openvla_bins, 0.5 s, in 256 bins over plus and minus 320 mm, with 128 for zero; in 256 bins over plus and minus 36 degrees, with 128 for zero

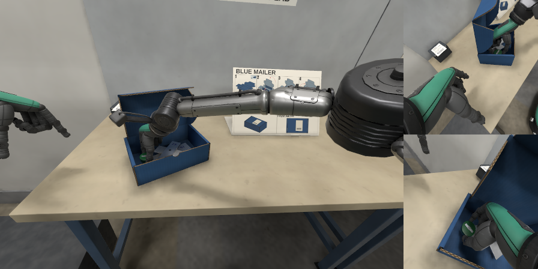R -177 66 499, -22 87 44, -51 -49 71, 23, tips 15 19 124, 15 70 125, 7 45 65, -10 41 58, -21 41 53. L -391 18 376, 14 93 33, -37 36 -86, 72, tips 15 12 123, 15 -106 124, 7 -43 75, -10 -40 66, -22 -39 60. Base. Camera 379, 5 -84 -53

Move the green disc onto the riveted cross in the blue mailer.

150 118 144 128 128 128 21 128 128 128 128 128 128 128 128 128 128 128 128 128 128 128 128 128 128 128 128 128 190 128 128 128 128 128 128 128 128 128 128 128 128 128 128 128 128 128 128
